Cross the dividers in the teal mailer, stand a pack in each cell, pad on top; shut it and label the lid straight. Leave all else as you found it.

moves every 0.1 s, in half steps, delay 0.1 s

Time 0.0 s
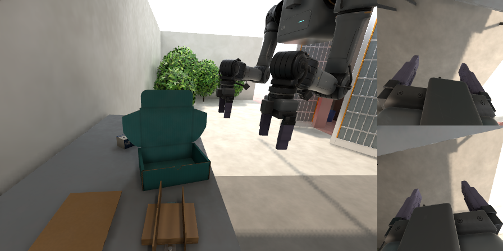C519 R545556456500600500493500600094e607509522 L564553372500600500493500600094e638513422

hold
R500494500 L500494500
R500482500e500482500 L500482500e500482500
R500466500e500464500 L500466500e500464500
R498454499e500456500 L498454499e500456500
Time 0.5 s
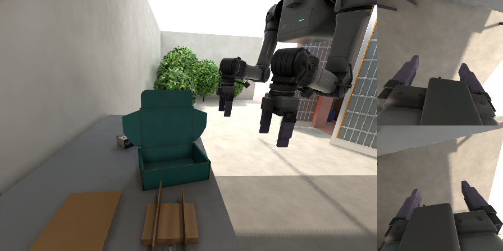C519 R545551456500600500493500600094e607505522 L564548372500600500493500600094e638509422

R500500500e500494500 L500500500e502494501
Re500518500 Le500518500
hold
hold
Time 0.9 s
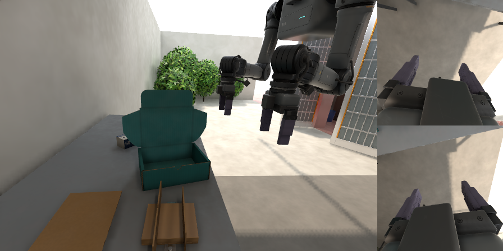C519 R545552457500600500493500600094e607505522 L565549372500600500493500600094e638509422

hold
hold
B502500501
B508499503
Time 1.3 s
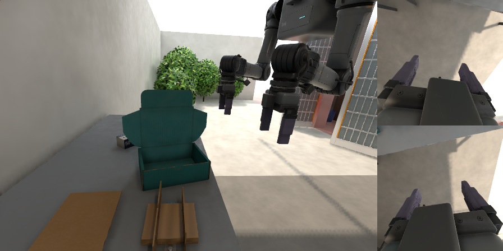C519 R545551456500600500493500600094e607505522 L564548372500600500493500600094e638509422

B517497505
B526496507
B534495510
B541494512
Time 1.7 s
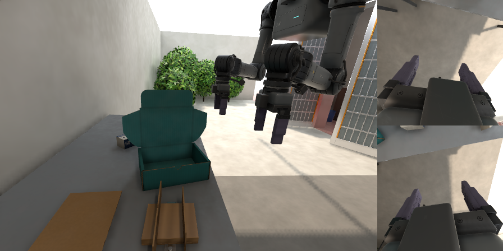C519 R535552455500600500491500600094e596505522 L556548371500600500491500600094e629509423

B547493514
B553492516
B558491518
B562491519
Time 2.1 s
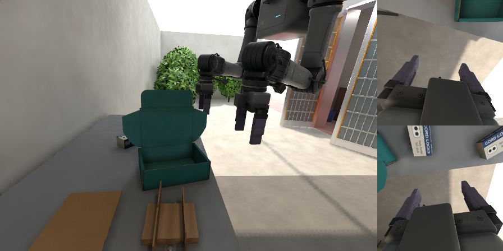C519 R517552452500600500487500599094e578505522 L541548369500600500487500599094e615509424

B565491520
B568490520
B569490521
B569490521
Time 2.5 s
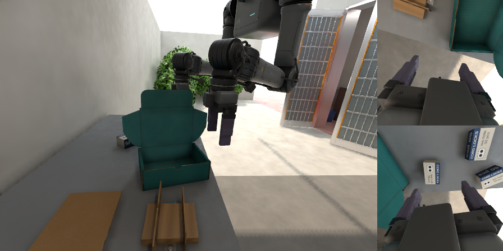C519 R489551447500600500481500598094e547505520 L519548365500600500481500598094e589509424

B568490521
B566491520
B563491519
B558491517
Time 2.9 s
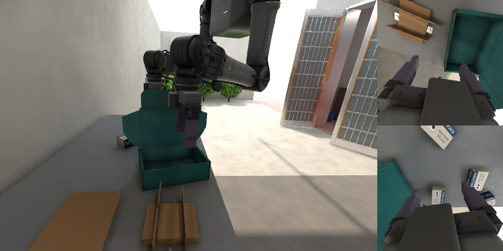C519 R461551439500600500475500597094e514505515 L496548360500600500475500597094e563509423

B553492516
B548493515
B542494513
B534495510
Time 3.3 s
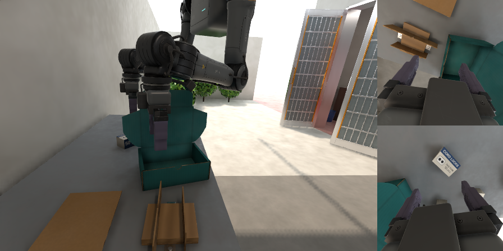C519 R440551432500600500470500595094e488505511 L479548354500600500470500595094e541509421

B526496508
B518497506
B510498503
hold
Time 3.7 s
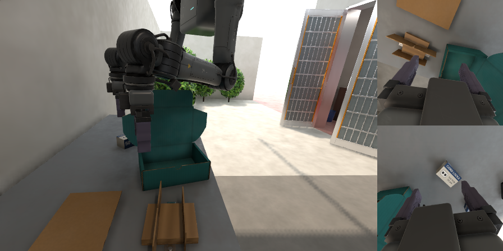C519 R431551428500600500468500595094e475505508 L471548352500600500468500595094e531509419

hold
hold
hold
hold
